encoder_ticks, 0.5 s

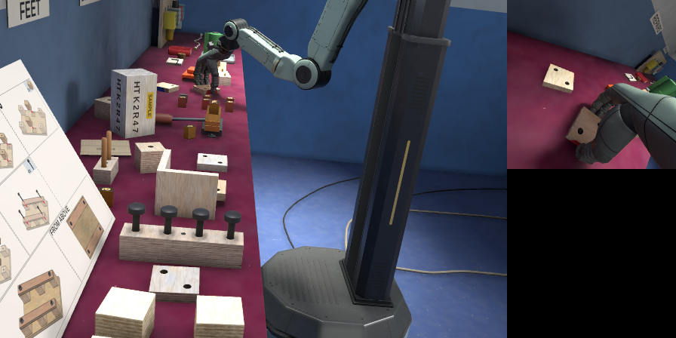R joints 40 11 100 -7 -75 11, 512 -371 23, 0 0 -100, 62 -79 0, 68, tips 20 12 149, 27 99 150, 5 99 150, -16 98 146. Torso joints 646. Base. Camera 429 1662 478, -6 -93 -35, -99 2 11
2504,2169,3188,1966,1199,2177,68,20,12,149,27,99,150,5,99,150,-16,98,146,646,0,0,2048

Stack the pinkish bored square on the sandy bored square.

2506,2221,3297,1971,1040,2155,53,20,33,147,27,86,149,5,91,149,-16,95,146,646,0,0,2048
